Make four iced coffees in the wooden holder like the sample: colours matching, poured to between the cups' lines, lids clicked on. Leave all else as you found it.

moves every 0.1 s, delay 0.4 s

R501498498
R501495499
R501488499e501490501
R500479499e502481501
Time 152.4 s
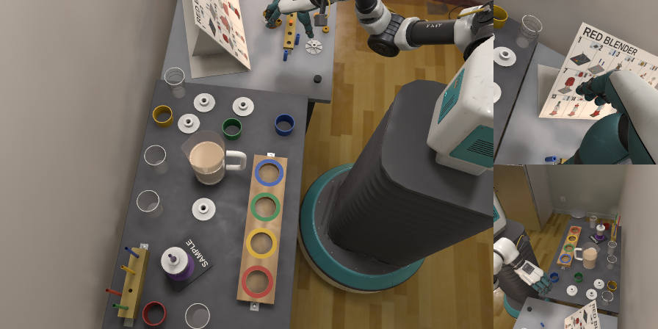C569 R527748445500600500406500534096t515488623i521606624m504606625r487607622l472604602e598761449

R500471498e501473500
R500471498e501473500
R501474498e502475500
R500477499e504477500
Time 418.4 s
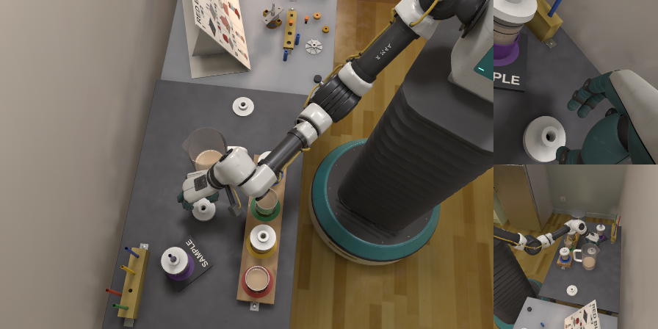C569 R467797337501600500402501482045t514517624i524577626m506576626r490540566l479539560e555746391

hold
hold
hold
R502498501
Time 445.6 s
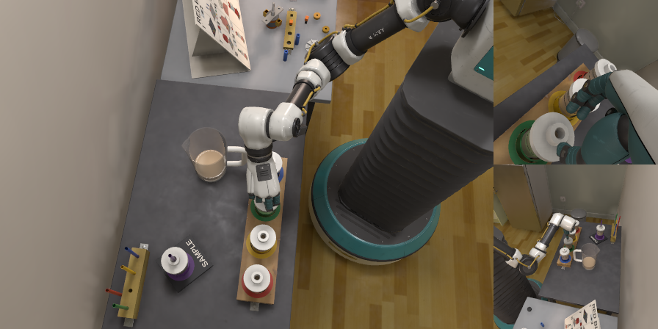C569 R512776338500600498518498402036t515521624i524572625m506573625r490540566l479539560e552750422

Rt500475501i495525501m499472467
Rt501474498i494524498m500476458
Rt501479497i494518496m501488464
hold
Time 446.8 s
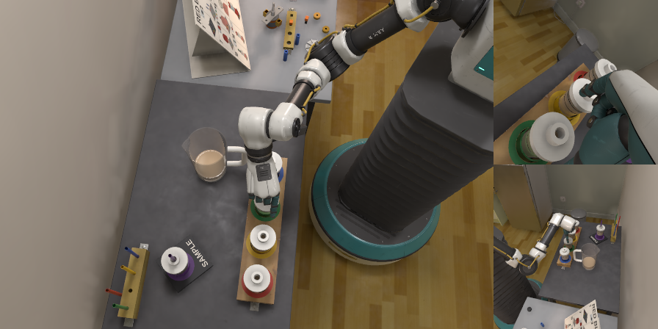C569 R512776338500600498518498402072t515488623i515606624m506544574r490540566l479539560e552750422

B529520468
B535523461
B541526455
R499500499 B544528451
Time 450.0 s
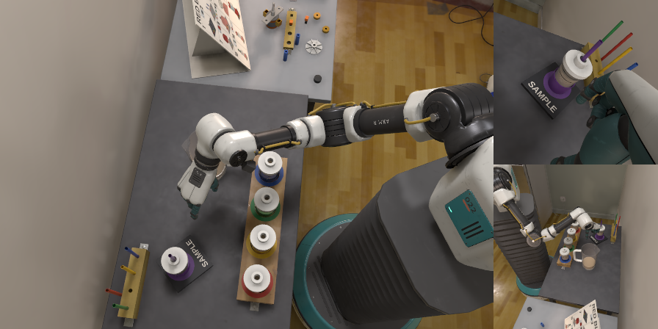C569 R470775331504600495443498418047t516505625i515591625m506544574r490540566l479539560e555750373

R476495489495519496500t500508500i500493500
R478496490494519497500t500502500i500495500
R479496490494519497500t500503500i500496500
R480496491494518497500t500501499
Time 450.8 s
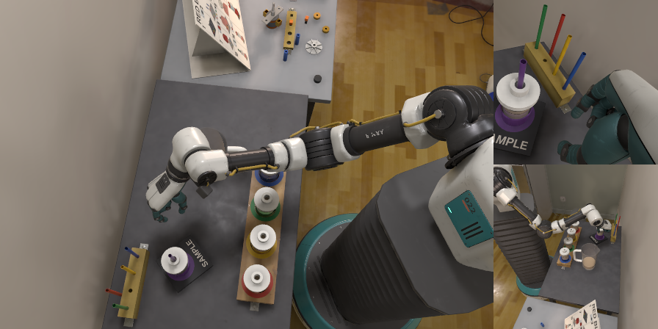C569 R450773322511597477410499456017t515524625i515569626m506543574r490540566l479539560e544747356

R480496490493519499500
R479496489493519500500t500497501
R478496489493518500500
R479496489493518500500
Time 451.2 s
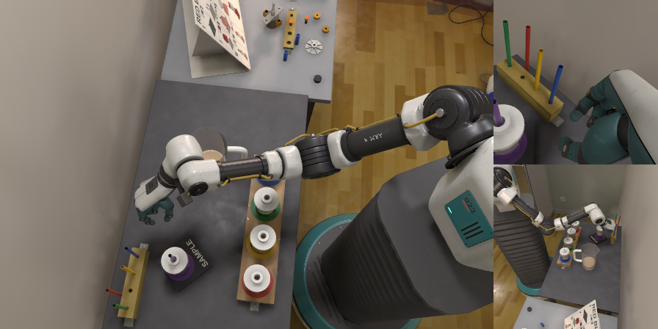C569 R442772319507594466402500479010t515529624i515564625m506543573r490540565l479539559e541745350

R479495489494518501500
R484496491495514501500
R489497493497510501500
R495497497498505501500
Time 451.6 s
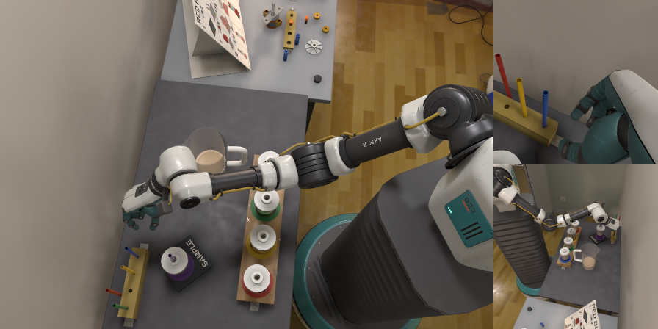C569 R433771314498590456400500504014t515526624i515567625m506543574r490540566l479539559e538742344

hold
hold
hold
hold
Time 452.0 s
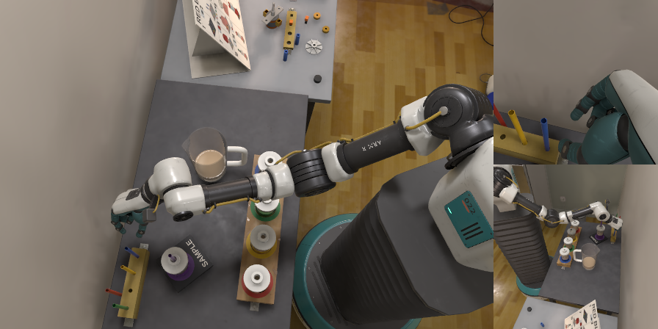C569 R426770311490587452402500521014t515526624i515567625m506543574r490540566l479539559e536739338

hold
hold
R502499500
hold
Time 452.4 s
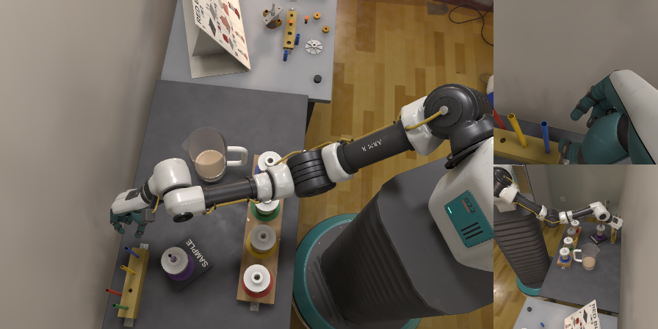C569 R426770311489587451402500522014t515526624i515567625m506543574r490540566l479539559e535739338

hold
hold
R501500496
R500503493
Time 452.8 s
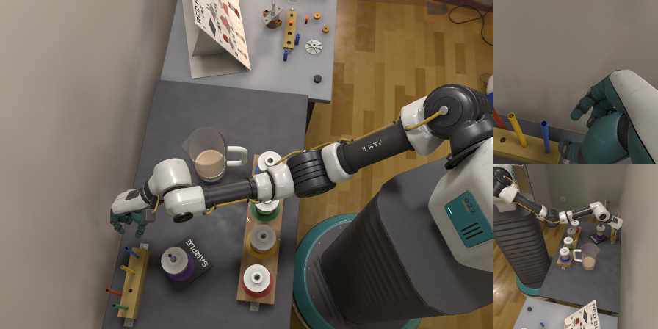C569 R426770311489587451402500522014t515526624i515567625m506543574r490540566l479539559e536739338

R499507487
R498509484500501500500t500506500i500496500
R498511483
R498510484t500506500
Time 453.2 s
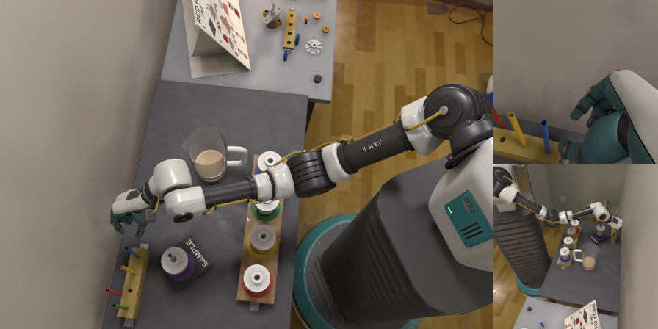C569 R426771310489587451402500522014t515526624i515567625m506543574r490540566l479539559e536739338

R499508489t500505500i501496500
R500505492t500504500i501496500
R500501496t500505500
R501499498t500505500i500496500
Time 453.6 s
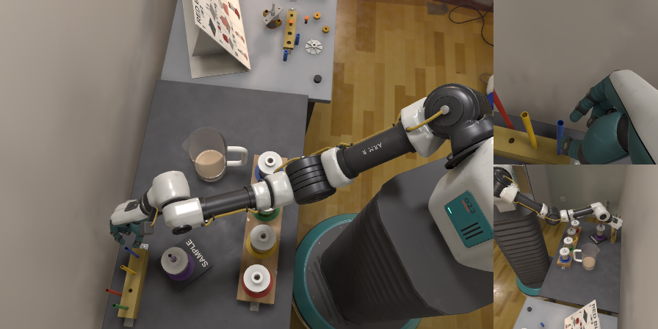C569 R425775305489587451403500523008t515531625i515564625m506543574r490540566l479539559e535738333

Rt500505500i500496500
Rt500505500i500496500
Rt500503499i500498499
Rt500508497i501493497m500500498r500500498l500500498
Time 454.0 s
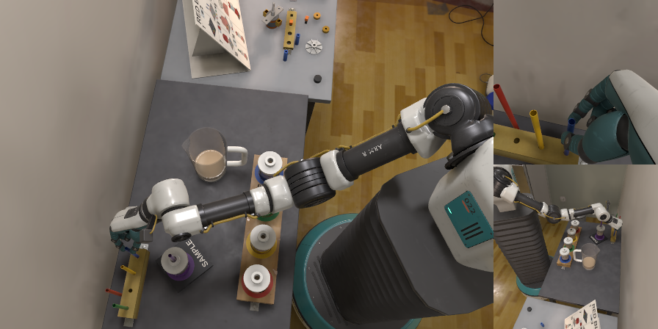C569 R424778302489587451403500523001t515536625i516560625m506543574r490540566l479539559e534736331

Rt501512495i502488495m500500497r500500497
Rt501512495l501500497
Rt502512495i502488496m500500497r500500497
R502495499t502512496m500500497r500500497l501501498
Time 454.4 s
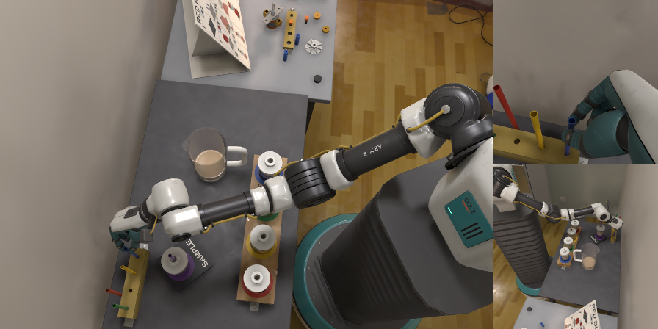C569 R424778302489587451403500523000t515538625i516559626m506543574r490540566l479539559e534736331

R502489499m500500497l501501498
R501480499m500500497r500500497l500500498
R501470500m500500497l500500498
R501462500
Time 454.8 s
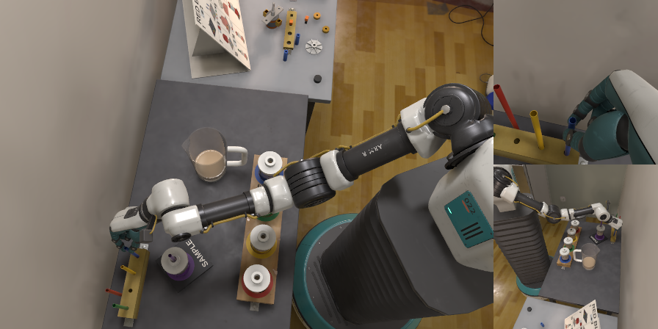C569 R424778302489587451403500523000t515539624i516558625m506544570r490540563l479539556e534736331

R502460500m500500497r500501497l500501498
R502461499500497500500
R502462500500493500500
R505466502500488500500m500501498r499501499l500501499
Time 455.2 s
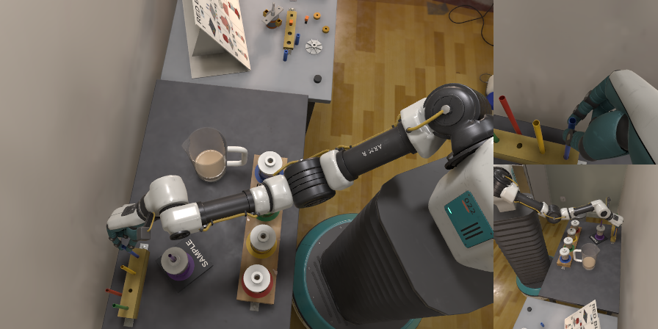C569 R424770302489587451403500523000t515539624i516557625m506544567r490540560l479540554e534736331

R511471506500484499500
R518478510500481500500
R524481513500479500500r500502499l500500499
R530486516500479500500
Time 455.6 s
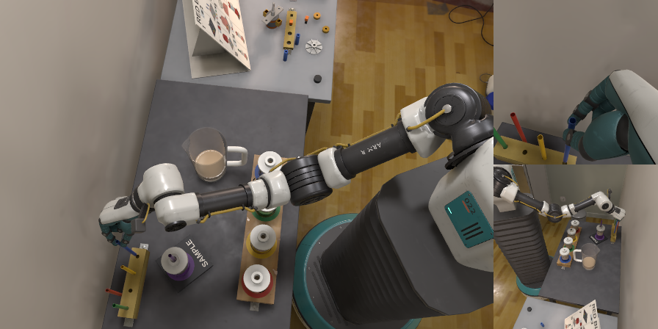C569 R425755302491587451402500517000t515539624i516557625m506544564r490541557l479541552e532733332

R533489518500480500500
R535492519500481500500
R535494519500481499500
R535495520500481499500
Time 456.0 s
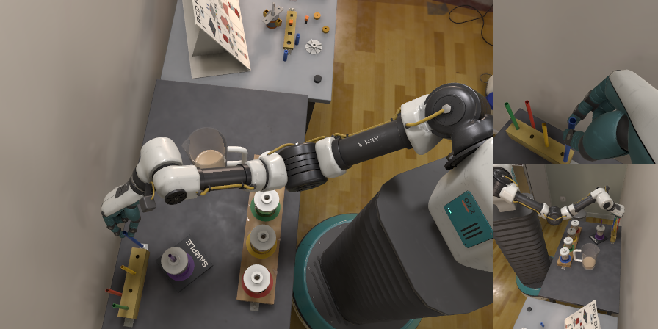C569 R432748307504587450400500492000t515539624i516557625m507545563r490542556l478542551e530733339

R534495520500481499500
R534496521500482500500
R533496521500482499500
R533497522500482499500
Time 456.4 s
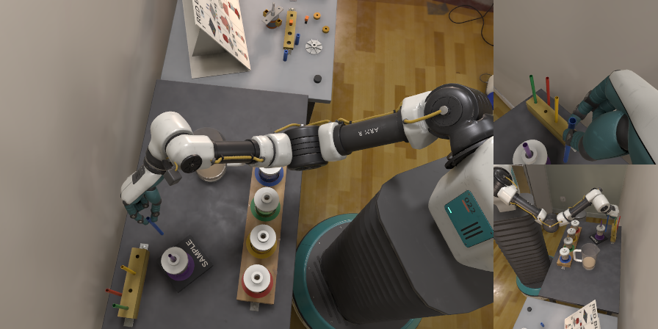C569 R445745314516587453405500467000t515539624i516557625m507545563r490543556l478542551e533736352

R532497523499482499500
R533498525499482499500
R533498526499481500500
R535497527500481500500
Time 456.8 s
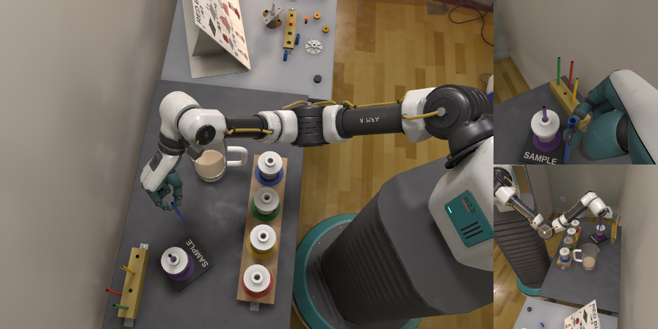C569 R458744323527587459416500446000t515539624i516557625m507545563r490543556l478542551e536737366

R536497527500480499500
R537496527500480499500
R539495527500479499500
R540494528500479500500
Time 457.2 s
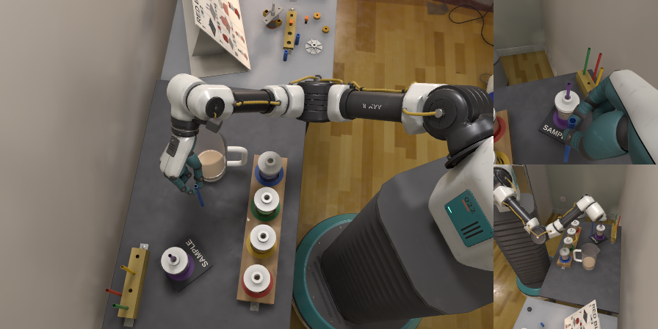C569 R470744333536587466432500426000t515539624i516557625m507545563r490543556l478542551e540734381

R542492528500479499500
R543491527500479499500
R544490527500479499500
R543492526500479499500
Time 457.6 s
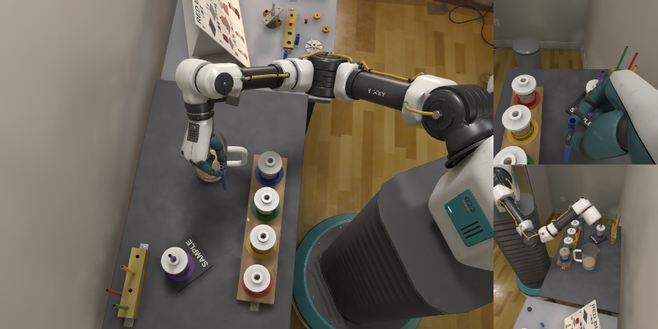C569 R485743344544587478455500411000t515539624i516557625m507545563r490543556l478542551e545728395

R541495524500479499500
R534500519500482499500
R524503513500487500500t504512496
R513503507500493500500
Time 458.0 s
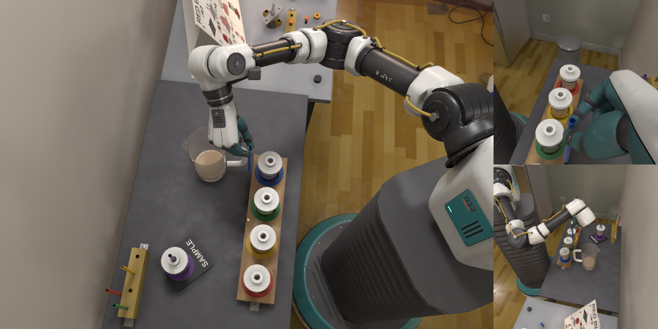C569 R499740354548587489478500402000t515539624i516557625m507545563r490543556l478542551e552717409

hold
hold
hold
hold
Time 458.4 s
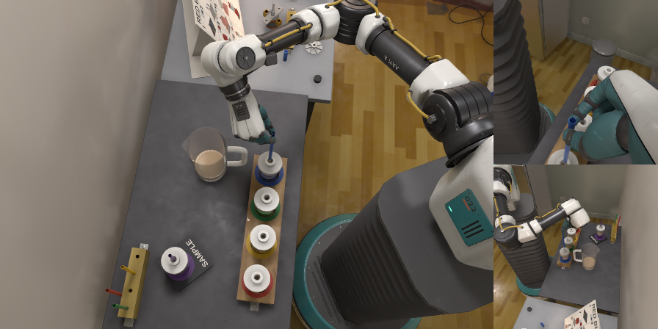C569 R513740363550587502503500400000t515539624i516557625m507545563r490543556l478542551e558703418

hold
R500499498t501512496
hold
hold
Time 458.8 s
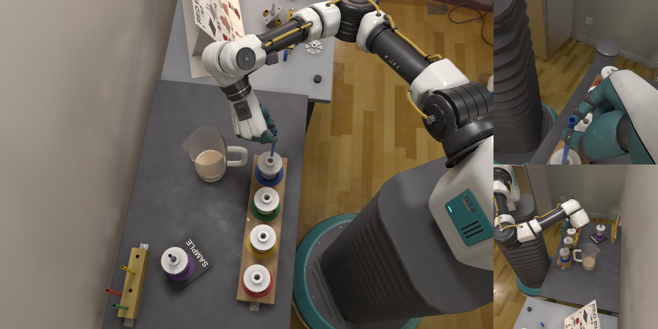C569 R514741364550587502504500400000t516539624i516557625m507545563r490543556l478542551e558702418

R500499499
hold
hold
R500500499
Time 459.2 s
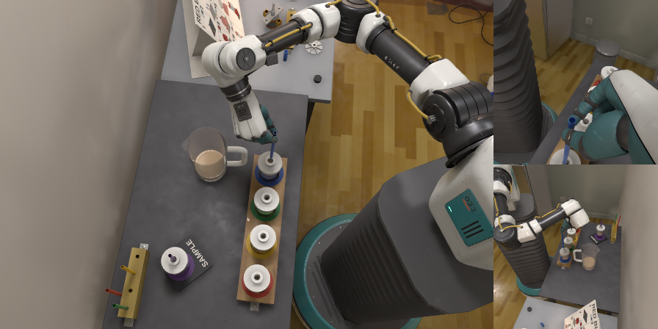C569 R514741363550587502504500400000t515539624i516557625m507545563r490543556l478542551e558703418

R500502499
R500505498
R500508497
R500509497
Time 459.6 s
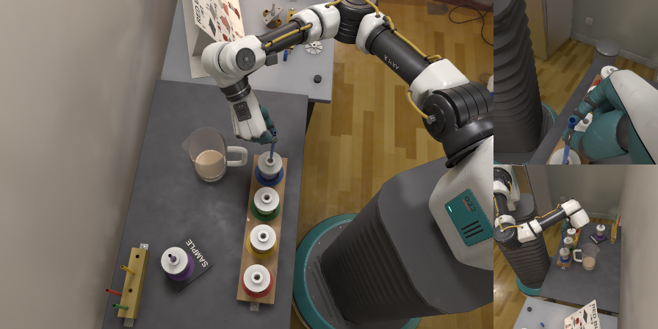C569 R514741363550587502504500400000t515539624i516557625m507545563r490543556l478542551e558703418

R500509498
R500507499
R501505499
hold
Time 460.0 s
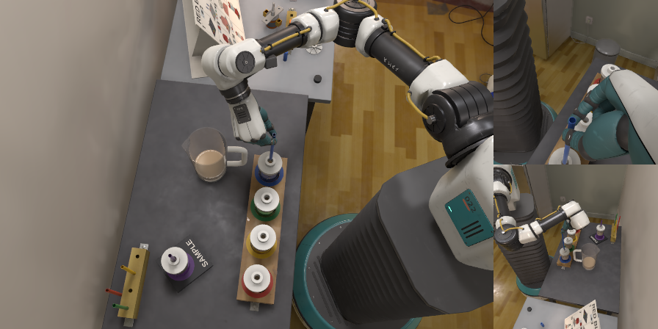C569 R513744363550587502504500400000t515539624i516557625m507545563r490543556l478542551e558705417

hold
hold
R500500499
R500502499
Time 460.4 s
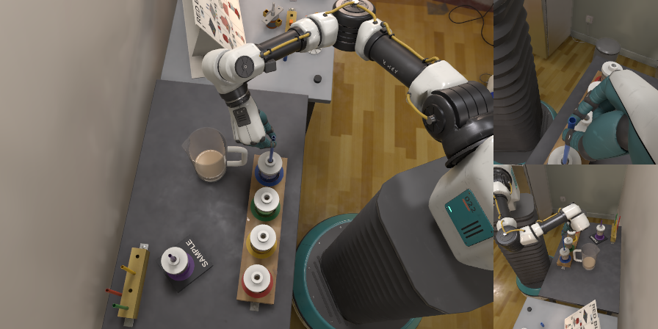C569 R513747363550587502504500400000t515539624i516557625m507545563r490543556l478542551e558708417

R500507499
R501511500
R501517502
R500522503
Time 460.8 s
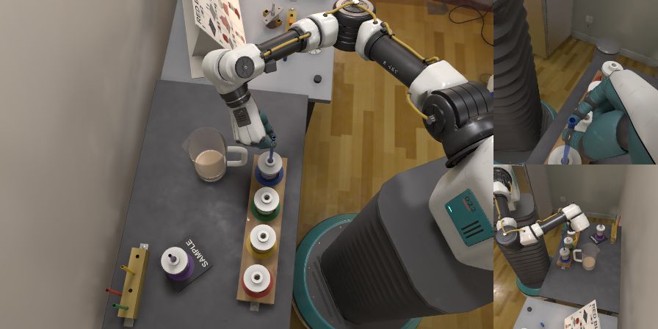C569 R513747363550587502504500400000t515539624i516557625m507545563r490543556l478542551e558708417

R500530502
R500537500
R501539499
R501537499
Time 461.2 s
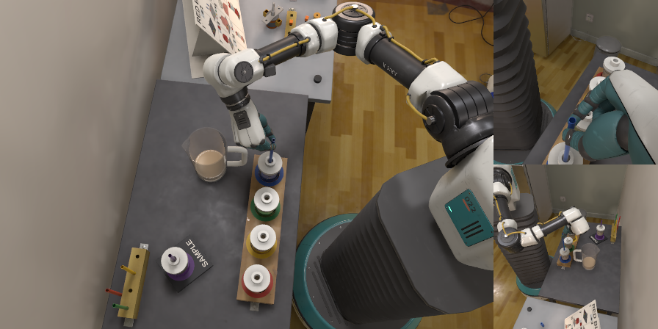C569 R513753364550587502504500400000t515539624i516557625m507545563r490543556l478542551e559711416

R501528499
R501518499t501509497i501491497
R500508499t500503499i500497499
R500502499t500499500i500501500
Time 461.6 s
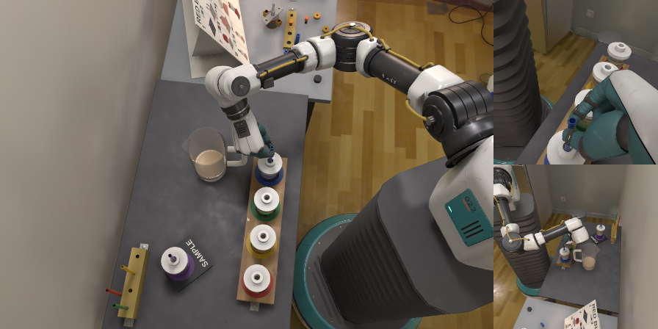C569 R513767364550586502504500400000t515539624i516557625m507545563r490543556l478542551e561722411

Rt500497500i500503500
Rt500495500i499505500
Rt500489500i499509500m500498503r500498504l500499504
Rt500491500i499506500m500497505r500499503l500499503
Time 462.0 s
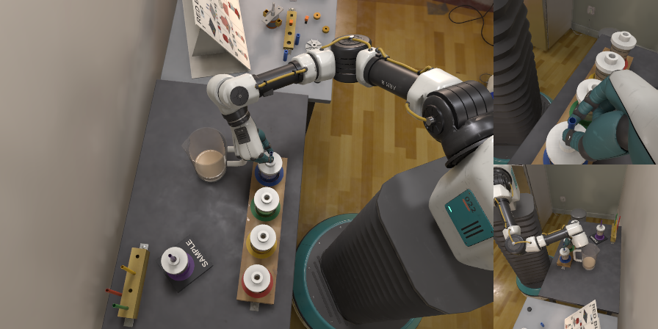C569 R513774364550586502504500400000t515538624i516558625m507545563r490543556l478542551e562729407

Rm500499507r500498507l501498506
Rm500500504r500500504l501500503
Rm500500503r500500504l500500503
Rm500500502r500500502l500500502
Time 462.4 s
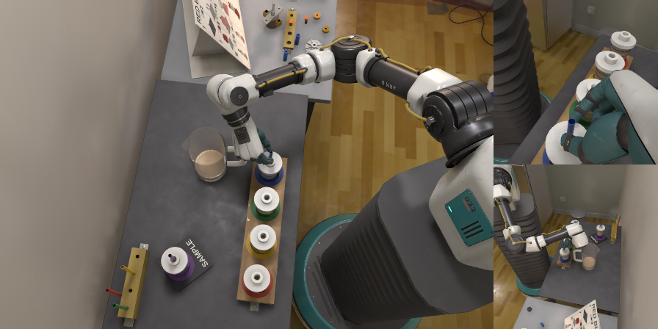C569 R513774364550587502504500400008t515531624i515565625m507544564r490542558l478541553e562729407

Rm500500502r500500502
Rm500500502r500500502
Rm500500502r500500502l501500501
Rm500500502r500499501
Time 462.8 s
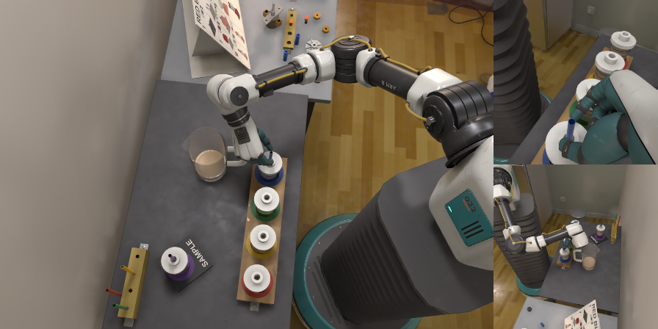C569 R513774364550587502504500400013t515527624i515567625m507542570r490541563l478540557e562729407

Rr500499501
R501496499t500499500i500501500m499501501l500499501
R501490499m499501501
R501482499
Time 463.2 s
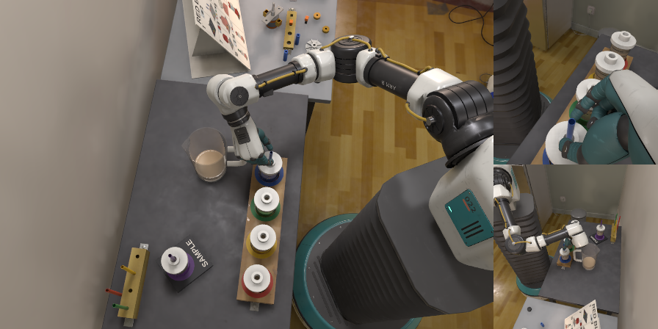C569 R513774364550587502504500400013t515527624i515567625m507542572r490541565l479540559e562729407

R500472499m500501501
R499468499500503500500i500499500
R496468498500509500500
R489474496500515500500
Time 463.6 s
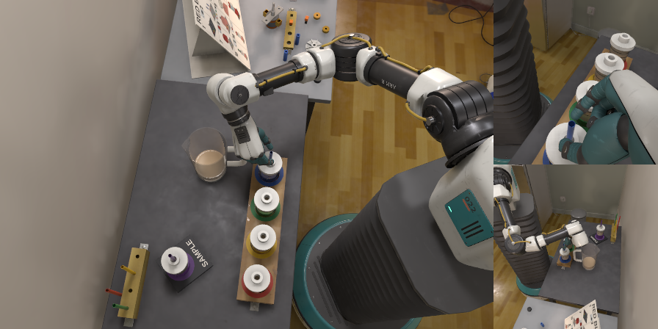C569 R513772364550587502504500400014t515526624i515568625m506543573r490540566l479539560e562728408

R480481493500518500500
R470489488499520500500
R461497484500521500500
R455503482500521500500
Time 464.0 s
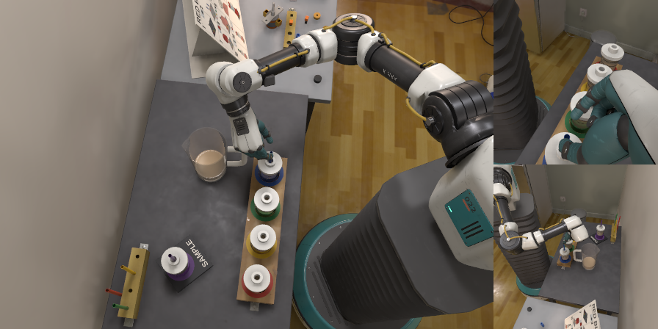C569 R512762364550587500499501400014t515526624i515568625m506543574r490540566l478539560e561718414

R452506481500520500500
R452508481500520500500
R453509481500521500500
R455510481500521501500
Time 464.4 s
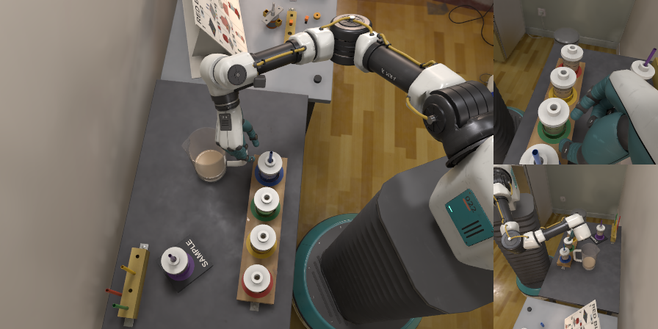C569 R500758359548587486471500404014t515526624i515567625m506544574r490540566l478539560e558717413

R456510482501521501500
R458510483501521501500
R458510483501521501500
R459510483501521501500
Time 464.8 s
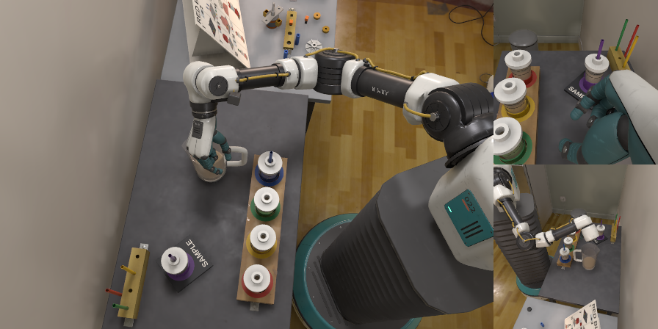C569 R483761352544586474449500414014t515526624i515567625m506544574r490540566l478539560e551730399

R459509483500521501500
R460507483500521501500
R461506483501521501500
R461504483501521501500
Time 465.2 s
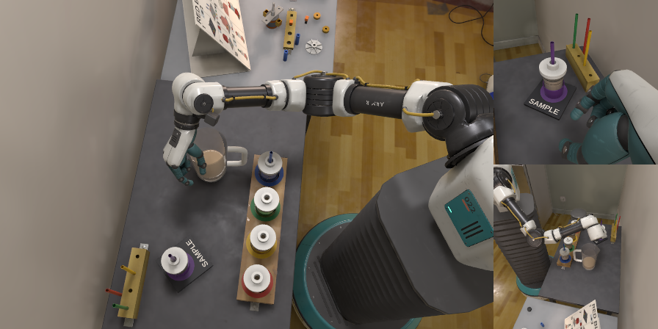C569 R464765344534586462425500434014t515526624i515567625m506544574r490540566l478539560e544735386

R461503484501521501500
R461502484501521501500
R462502483501520500500
R467501485501517500500
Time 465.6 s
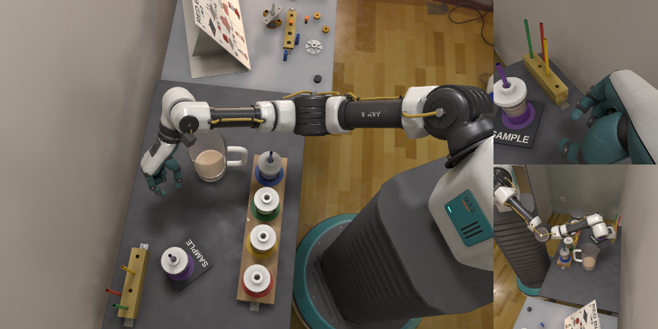C569 R447769338522586454410500457014t515526624i515567625m506544574r490540566l478539560e538737373

R476500489501513501500
R487500494501508501500
hold
hold
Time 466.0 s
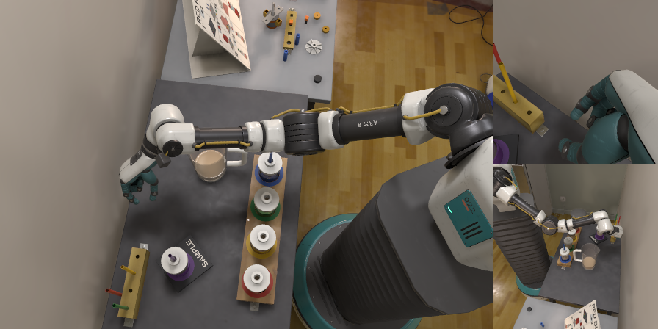C569 R431770331510586450402501482014t515526624i515567625m506544574r490540566l478539560e532734360

hold
R501498499
B500501500
B504508499
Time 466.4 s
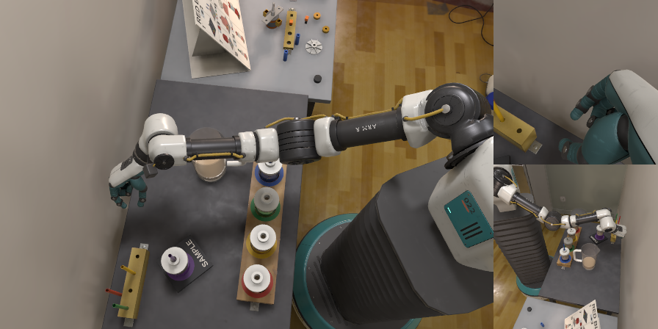C569 R426770329505586450400500492014t515526624i515567625m506544574r490540566l478539560e529731354

B510520496
B517534493
B523545491
B526551490
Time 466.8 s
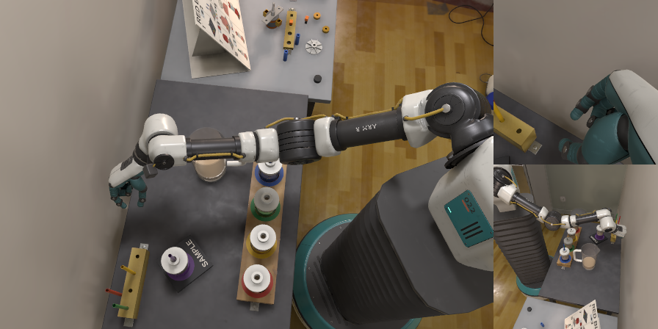C569 R426770329504586450400500492014t515526624i515567625m506544574r490540566l478539560e528731353

B526551490
B523545491
B518536493
B511523496
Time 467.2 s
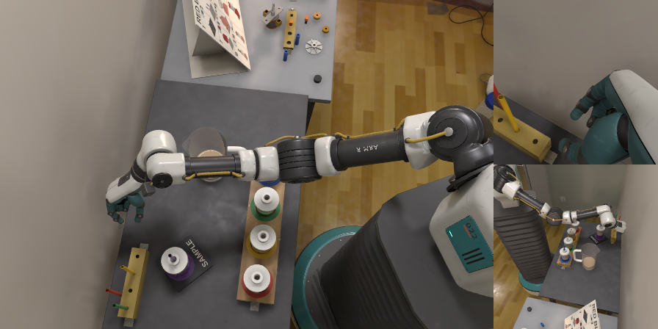C569 R425770316503586450400500494014t515526624i515567625m506544574r490540566l478539560e528731340

B504509498
hold
hold
hold
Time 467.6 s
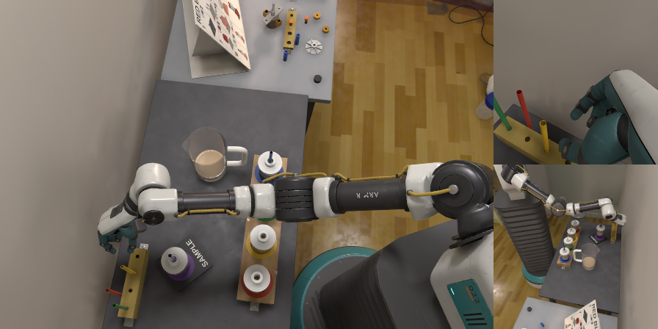C569 R422770299502587450400500496014t515526624i515567625m506544574r490540566l478539560e526731322

hold
hold
hold
hold
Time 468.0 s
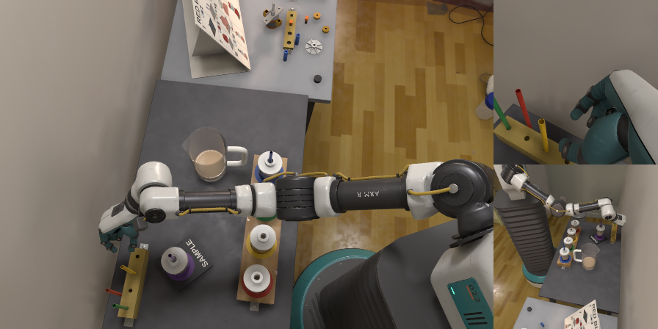C569 R423770302502586450400500497014t515526624i515567625m506544574r490540566l478539560e526731320

hold
hold
hold
R502500495
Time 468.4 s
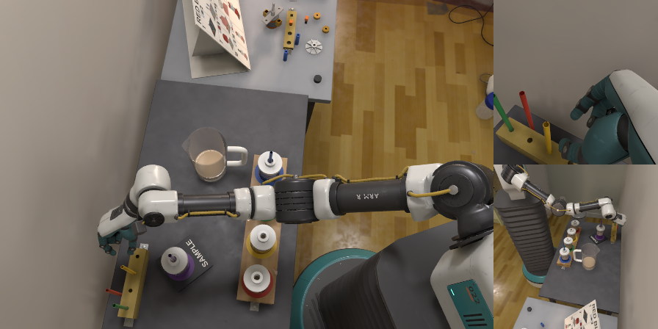C569 R422770299502587450400500496014t515526624i515567625m506544574r490540566l478539560e526731319

R502503491
R502507487
R502510485t500505500i500495500
R503511483
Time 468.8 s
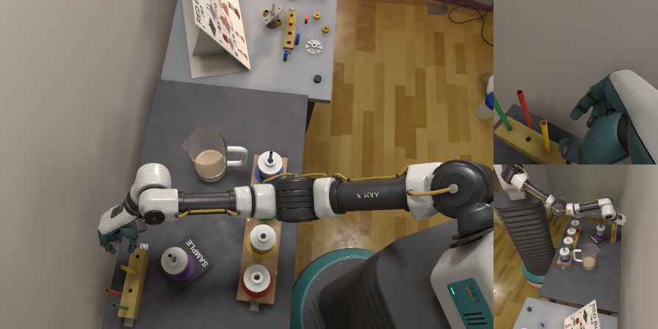C569 R422770300502587450400500496014t515526624i515567625m506544574r490540566l478539560e526731319

R503510484i500495500
R502508488t500504500i500495500
R502505492t500504500i500495500
R501501496i501495500
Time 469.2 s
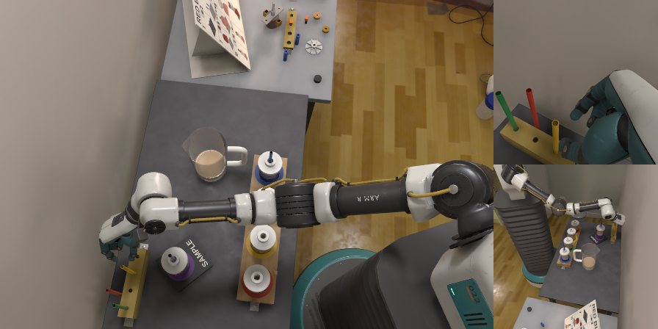C569 R422774295502586450400500496011t515528624i515565625m506544574r490540566l478539560e526732317

Rt500504500i501495500
Rt500504500i501495500
Rt500504500i500495500
Rt500502499i500497499
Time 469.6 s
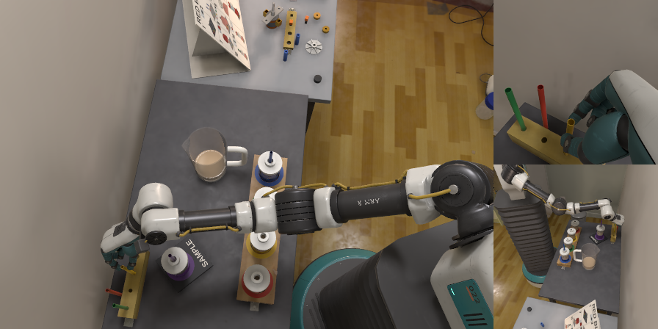C569 R423778291502587450400500496003t515533624i516559626m506544574r490540566l478539560e527732313

Rt501507498i501492497m500500498r500500498l500501499
R502498499t501512496i502488495m500500497r500500497l501500497
Rt501513495i502488495m500500497l501501497
Rt501514495i502487495m500500497r500500497
